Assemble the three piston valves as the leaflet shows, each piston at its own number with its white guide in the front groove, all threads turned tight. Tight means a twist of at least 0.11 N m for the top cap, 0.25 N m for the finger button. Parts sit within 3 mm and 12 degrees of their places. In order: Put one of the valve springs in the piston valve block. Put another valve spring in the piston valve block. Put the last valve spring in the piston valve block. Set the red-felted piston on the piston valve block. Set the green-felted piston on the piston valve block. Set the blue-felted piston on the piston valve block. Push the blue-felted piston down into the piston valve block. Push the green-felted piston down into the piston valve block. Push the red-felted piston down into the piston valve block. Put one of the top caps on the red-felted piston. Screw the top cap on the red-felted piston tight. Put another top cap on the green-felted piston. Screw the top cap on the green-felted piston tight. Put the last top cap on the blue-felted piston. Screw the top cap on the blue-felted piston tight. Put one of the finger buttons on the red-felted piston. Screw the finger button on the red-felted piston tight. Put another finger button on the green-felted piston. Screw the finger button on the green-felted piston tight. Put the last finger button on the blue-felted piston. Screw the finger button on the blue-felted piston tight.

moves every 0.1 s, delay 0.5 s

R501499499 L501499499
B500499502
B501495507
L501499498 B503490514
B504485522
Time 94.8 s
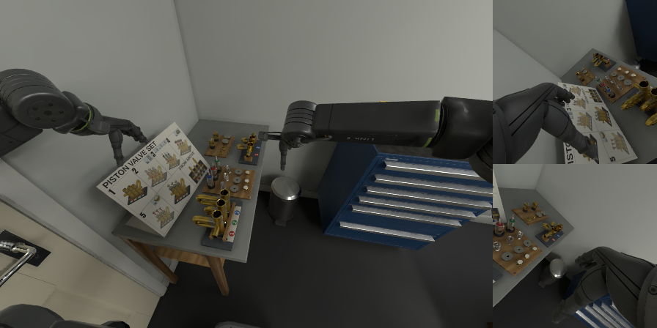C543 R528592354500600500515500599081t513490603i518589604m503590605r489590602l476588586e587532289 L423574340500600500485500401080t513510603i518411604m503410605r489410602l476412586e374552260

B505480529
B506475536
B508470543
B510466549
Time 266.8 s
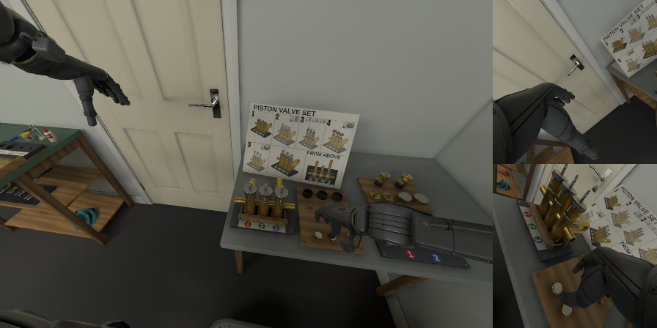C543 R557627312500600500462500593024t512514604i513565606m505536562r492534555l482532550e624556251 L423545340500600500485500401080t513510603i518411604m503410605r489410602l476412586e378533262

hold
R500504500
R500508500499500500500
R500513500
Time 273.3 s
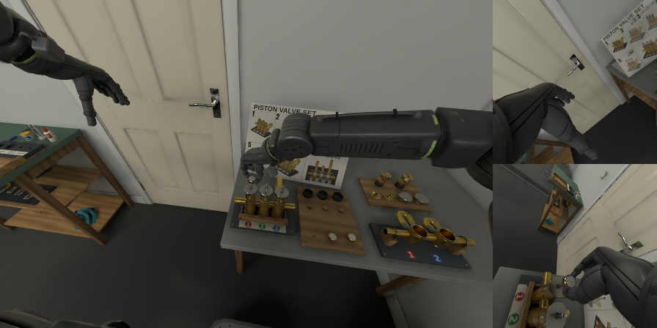C543 R503594334500600500421500561011t513522605i513553605m505538553r492535547l482535543e588535289 L423545340500600500485500401080t513510603i518411604m503410605r489410602l476412586e378533262

hold
R501501498
hold
hold
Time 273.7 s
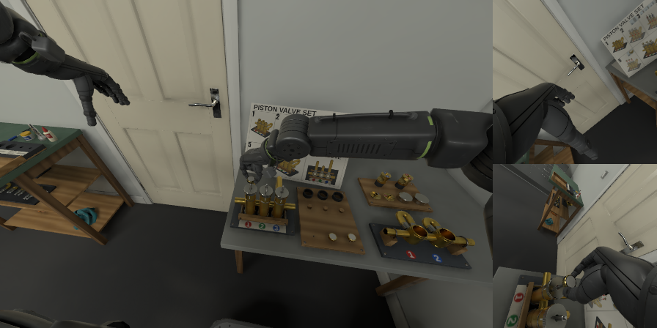C543 R502596335500600500421500561011t513522605i513553605m505538553r491536547l482535543e588536290 L423545340500600500485500401080t513510603i518411604m503410605r489410602l476412586e378533262

hold
R501500499500520499500
R502500499500541499500e482480502
R502500499500557500500
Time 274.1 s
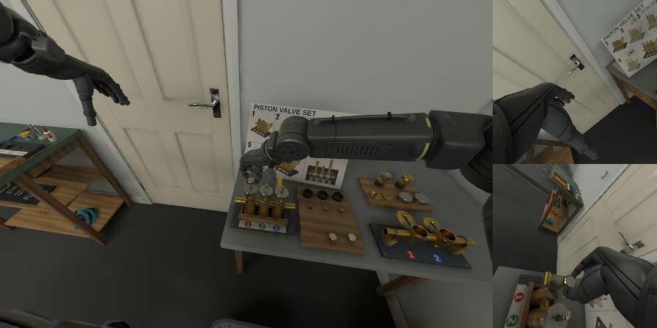C543 R502596334500600500421500561011t512522605i513553605m505538553r491536547l482535543e588536290 L423545340500600500485500401080t513510603i518411604m503410605r489410602l476412586e378533262

R502500499501562500500
R502500499501563500500e458487511
R502500499501563500500e445476508
R502500498501563499500t504513496e431461499
R502499498501564499500e426463495
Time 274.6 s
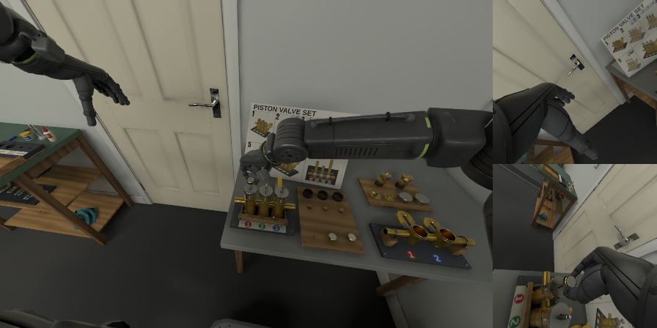C543 R502596334501600499440501580010t512522604i513553605m505538553r491536547l482535543e583531290 L423545340500600500485500401080t513510603i518411604m503410605r489410602l476412586e378533262

R502499498501564499500e431478496
R502499498501561499500e436487494
R501499498500543499500e453492494
R501499499500523499500
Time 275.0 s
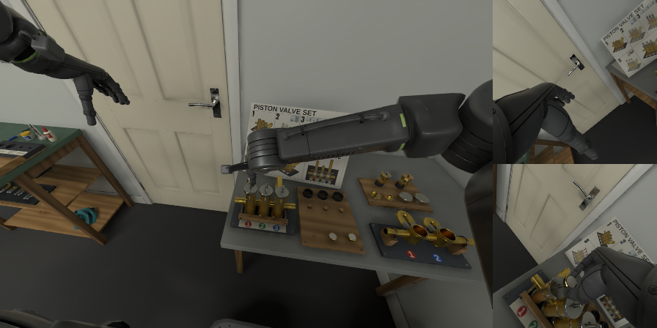C543 R503596335499600499508501600011t511522605i513553605m505538553r491536547l482535543e568524293 L423545340500600500485500401080t513510603i518411604m503410605r489410602l476412586e378532262

R501499499500508500500
hold
hold
hold
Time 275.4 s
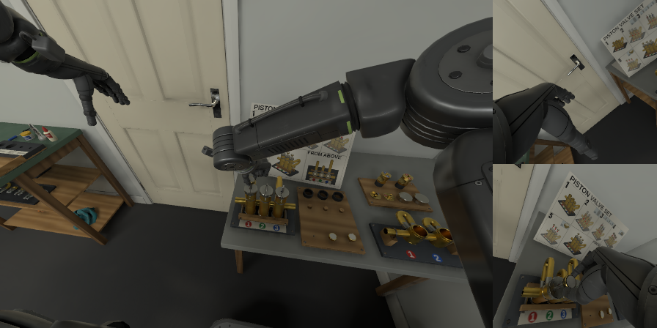C543 R504596334500600500571500570011t513522604i513553605m505538553r491536547l482535543e547517291 L424545340500600500485500401080t513510603i518411604m503410605r489410602l476412586e378532262

Rt501507499i501494499
R501500499t500499500i500499500
Ri500501500
Rt500498500i500501500
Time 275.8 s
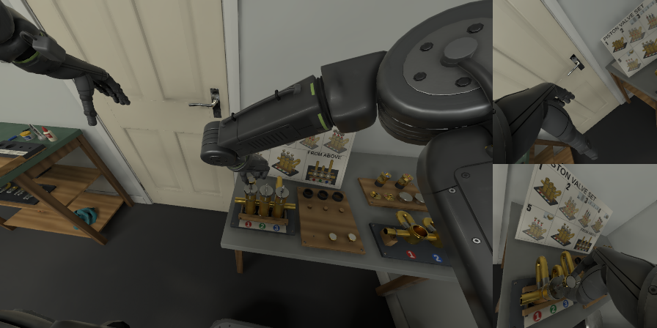C543 R503596334500600500580500560011t513522604i513553605m505538553r491536547l482535543e545516290 L424545340500600500485500401080t513510603i518411604m503410605r489410602l476412586e378532262

Rt500498500i500502500
Rt500498500i500503500
Rt501493500i500510500m500500502r500500501l500500502
Rt501488500i500515500m500500505r500498505l500499502
Ri500513500r500499504l501498505
Rt500494500m500500505l500499503
Rm500500504r500499503
Rm500499504l500500501
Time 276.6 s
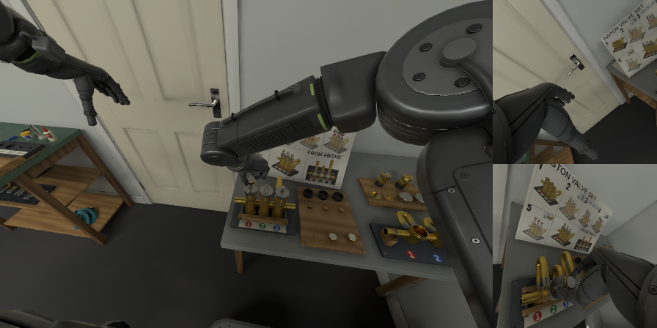C543 R503596334500600500580500560018t512517604i513558606m505538553r491536547l482535543e545516290 L424545340500600500485500401080t513510603i518411604m503410605r489410602l476412586e378532262

R497499496i500501500r500499503l501500501
R491498492l501500501e489499498
R488498487500499500500l500500501
R491498483500497500500r500500501l500500501
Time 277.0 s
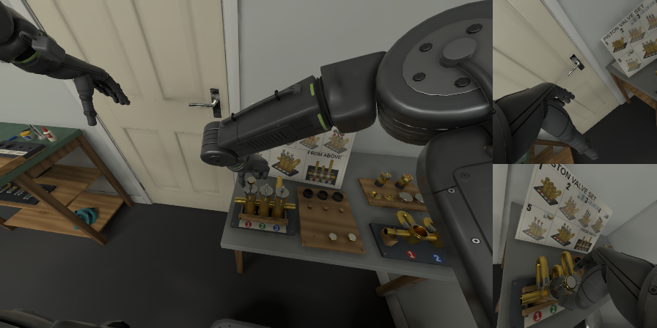C543 R503596334500600500580500561034t513507604i513571606m505537560r491535552l481533547e545516290 L424545340500600500485500401080t513510603i518411604m503410605r489410602l476412586e378532262

R495499481500495500500l500500501
R497500481500494500500l501500501
R495500484500494500500i500497500e501500500
R491499489500494500500i500496500
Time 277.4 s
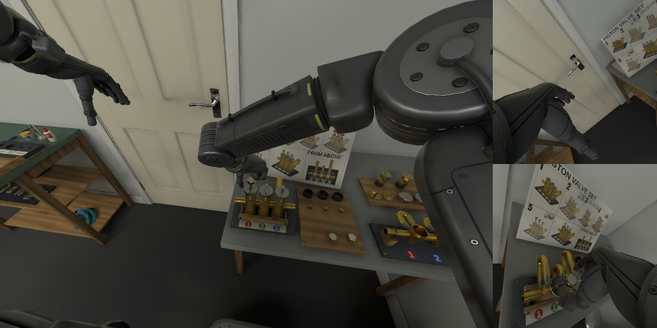C543 R501596332500600500579500561034t513507604i513572606m505536562r491534555l482533548e542516290 L424545340500600500485500401080t513510603i518411604m503410605r489410602l476412586e378532262

R488499494500494500500i500495500l500500501
R487499499500494500500i501494500
R488499504500494500500
R491500510500493501500i503495500e500508505
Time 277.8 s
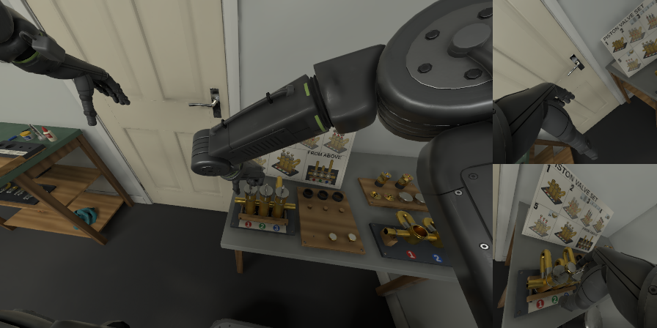C543 R499596327500600500576500565036t513507604i512575605m505536562r491533555l482533549e542514288 L424545340500600500485500401080t513510603i518411604m503410605r489410602l476412586e378532262

R496500514500493501500i503499500e506509507
R503501513500493500500i502502500e512509507
R510499510500493500500i501504501e515506506
R514499505500494500500i500505501e518505505
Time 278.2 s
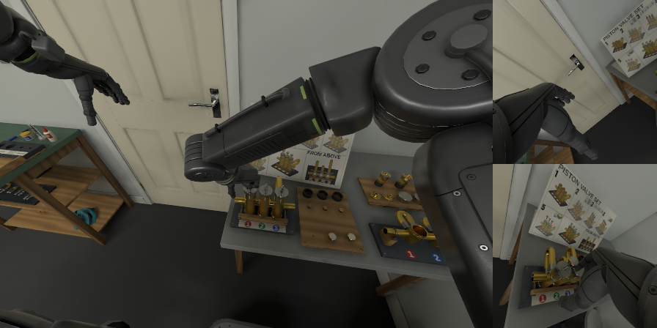C543 R495596326501600500572500570033t513507604i511569605m505536562r491533556l482533550e540515289 L423545340500600500485500401080t513510603i518411604m503410605r489410602l476412586e378533263

R516499501500494500500i500506500e520503503
R518500496500494500500i499508500e521502502
R517500491500494500500i498509500e520501501
R514500486500494500500i497505500e518501501
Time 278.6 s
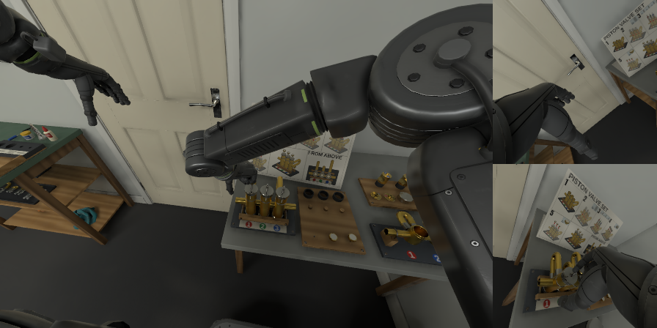C543 R495596330500600499566500575031t513507605i514566605m505536562r491533556l482533550e544517291 L424545340500600500485500401080t513510603i518411604m503410605r489410602l476412586e379532262

R507499484500495500500e512501501
R501499484500495500500i497498499
R495500487500494500500i497497499
R491500490500494500500i498496500
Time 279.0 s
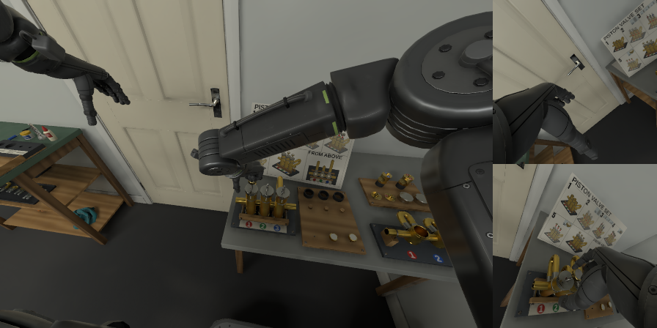C543 R500596330500600499559500580036t513507605i516575606m505536562r491533556l482533550e551517291 L424545339500600500485500401080t513510603i518411604m503410605r489410602l476412586e379532262

R489499494500494500500i500495500
R488499498500494500500i502493501e496507504
R488499504500493500500i503491501e498509505
R489500510500492500500i503493501e502511506
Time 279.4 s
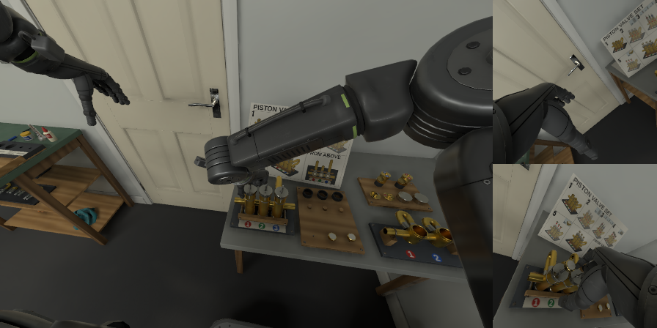C543 R501596325500600500554500584036t513507604i511576605m505536562r491533556l482533550e554518292 L423545340500600500485500401080t513510603i518411604m503410605r489410602l476412586e378533262

R493501515500492500500e504507504
R501501515500493500500i502503500e507502501
R510500511500493501500i501505500e510497498
R515499506500494501500i501507500
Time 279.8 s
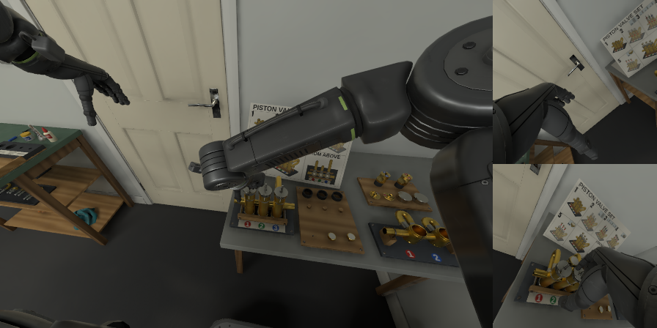C543 R497596324501600500549500587033t513507604i511570605m505536562r491533556l482533550e552519293 L423545340500600500485500401080t513510603i518411604m503410605r489410602l476412586e377533263

R517498501501494501500i500508500
R518499497501494500500i498508500
R517499492500494500500i496505500
R514499487500494500500
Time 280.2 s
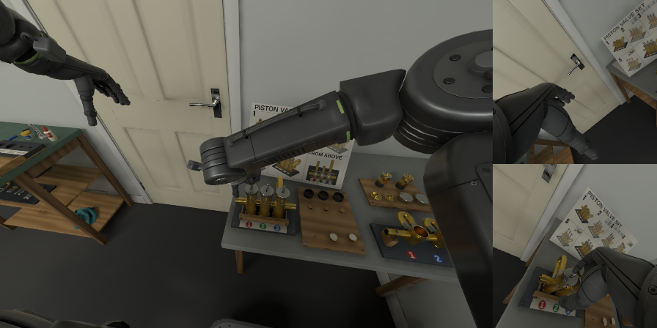C543 R497597328501600499542500591031t513507605i514565605m505536562r491533556l482533550e555520293 L424546340501600500485500401080t513510603i518411604m503410605r489410602l476412586e379532262

R507499485500494500500i497498500
R501499485500494500500i499497500
R495500487500494500500i500496500
R492500490500494500500
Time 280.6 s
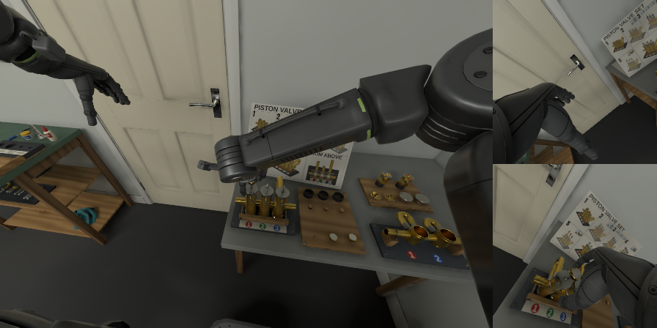C543 R502596329500600500534500594036t513507605i514576605m505536562r491533556l482533550e561519291 L424545340500600500485500401080t513510603i518411604m503410605r489410602l476412586e378532262

R489500494500494500500i502494500
R487499499500494500500
R486499504500493500500i503494501
R488500510500492500500i503498501
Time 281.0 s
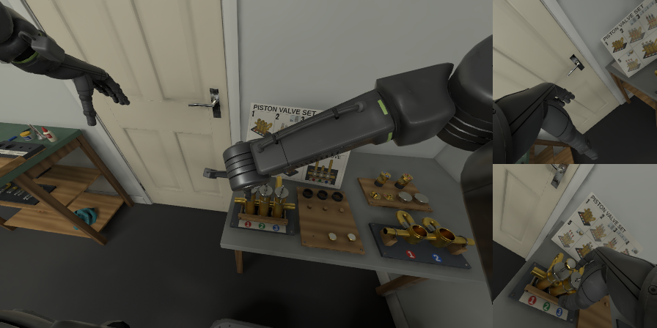C543 R503596325500600500528500596036t513507604i511576605m505536562r491533556l482533550e563518291 L423545340500600500485500401080t513510603i518411604m503410605r489410602l476412586e378533262

R496500513500493500500i503502501
R504500514500493500500i502505500
R511500510500494501500i500505500
R514500507500494501500i499505500e514500497
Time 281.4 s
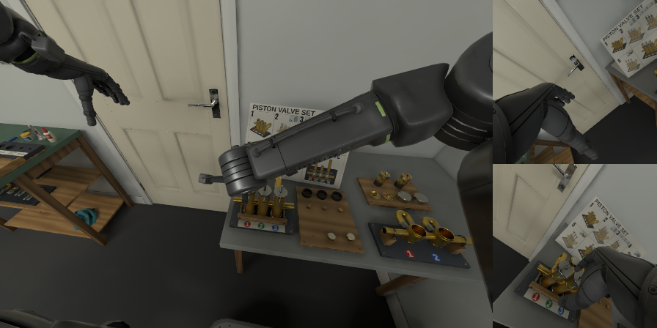C543 R499596324500600500522500598032t513507604i512567605m505536562r491533556l482533550e561518292 L423545340500600500485500401080t513510603i518411604m503410605r489410602l476412586e377533263

R517500503500494500500i499507500
R518500499500494500500i498505499
R517499492500495500500i498501499
R512499488500495500500i498498500
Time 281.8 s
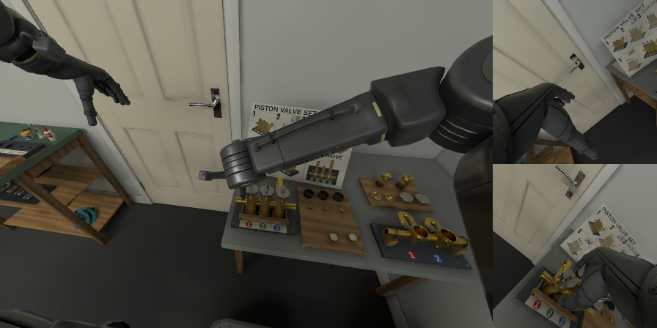C543 R499596328501600500513500599031t513507605i516566606m505536562r491533556l482533550e564519292 L424545340500600500485500401080t513510603i518411604m503410605r489410602l476412586e379532262

R506499485500494500500i497497500
R500499485500494500500i497495500
R496499487500494500500i499493500
R492499490500494500500
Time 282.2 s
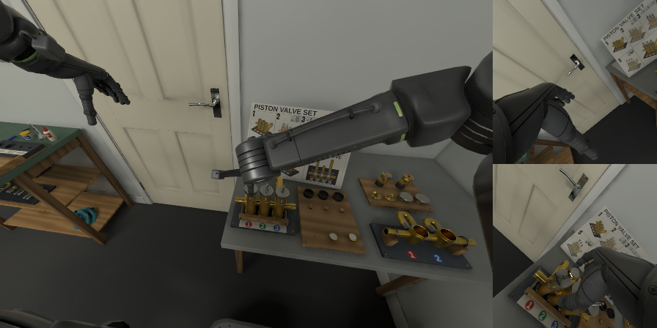C543 R504596328500600500506500600036t513507605i515576605m505536562r491533556l482533550e570519290 L424545340500600500485500401080t513510603i518411604m503410605r489410602l476412586e378532262

R489500494500493500500i502494501
R486500498500493500500i502495501
R486500502500494500500
R492500503500496500500i502502500
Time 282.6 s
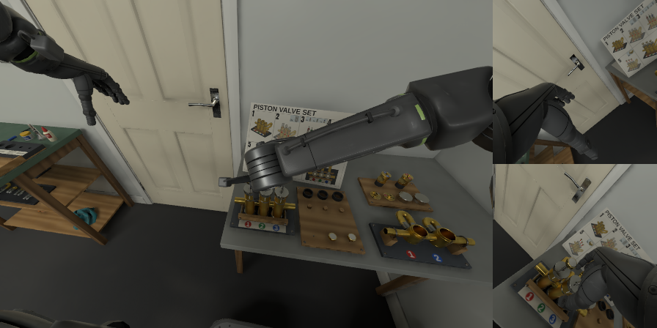C543 R505596324500600500500500600036t513507604i510575604m505536562r491533556l482533550e572518289 L423545340500600500485500401080t513510603i518411604m503410605r489410602l476412586e378532262

Ri501504500
Ri501505500
Ri500506500
Ri500507500
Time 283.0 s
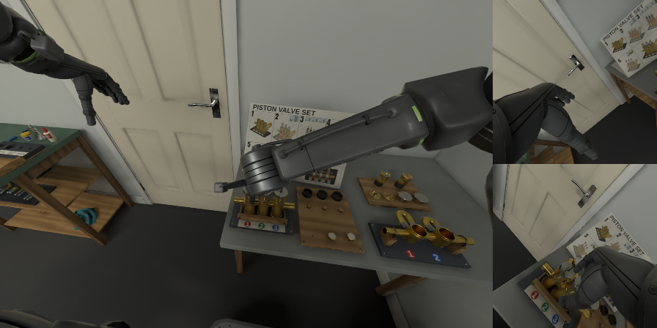C543 R501596323501600500493500600031t513507605i512566605m505536562r491533556l482533550e570518290 L423545340500600500485500401080t513510603i518411604m503410605r489410602l476412586e378532262

R501499500i499507500
R500499505500498500500i499508500
R500499509500496500500i499508500
R503500513500495500500i499509500
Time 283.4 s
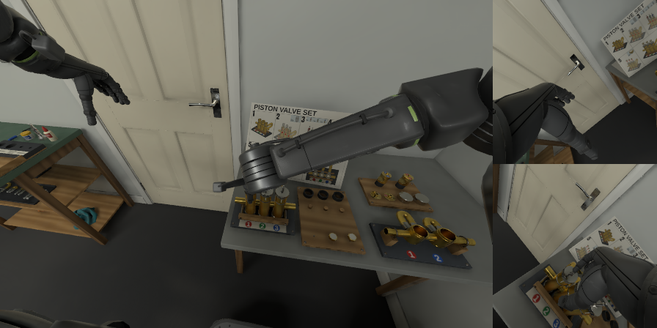C543 R501596324500600500491500600032t513507605i514567605m505536562r491533556l482533550e571519290 L424545340500600500485500401080t513510603i518411604m503410605r489410602l476412586e378532262

R507500514500495500500i498510499e507502499
R513500511500495500500i497509499e511501497
R516500507500494500500i497507499
R517499501501494500500i497502499
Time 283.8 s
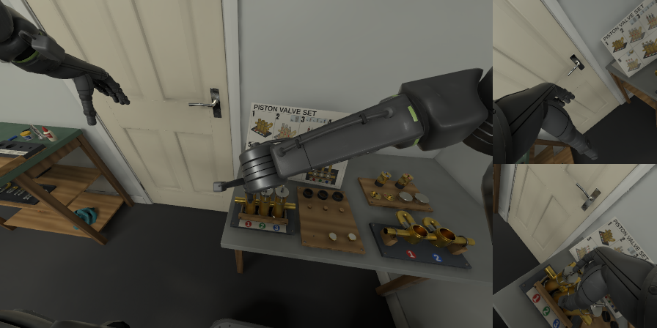C543 R501596325500600500489500599032t513507605i514567606m505536562r491533556l482533550e571519290 L424545340500600500485500401080t513510603i518411604m503410605r489410602l476412586e378532263

R516499496501494500500i500496500
R512499491500494500500i501494500
R509499488500494500500
R504500486500494500500i502495501
